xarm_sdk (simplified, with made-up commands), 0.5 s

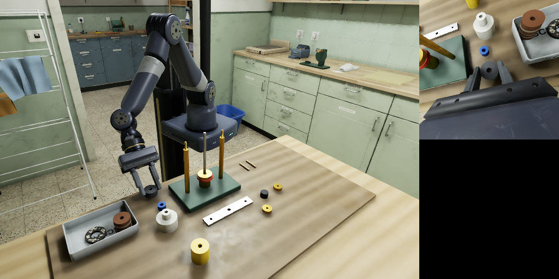R 320 -484 864, 69 -14 -71, -21 -98 -1, 39. Base. Camera 849 -804 1360, -59 65 -48, 73 68 1
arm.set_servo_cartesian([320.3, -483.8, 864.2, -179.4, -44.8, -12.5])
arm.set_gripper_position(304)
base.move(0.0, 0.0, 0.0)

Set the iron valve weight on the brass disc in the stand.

arm.set_servo_cartesian([340.1, -454.5, 963.0, -179.5, -44.9, -12.5])
arm.set_gripper_position(238)
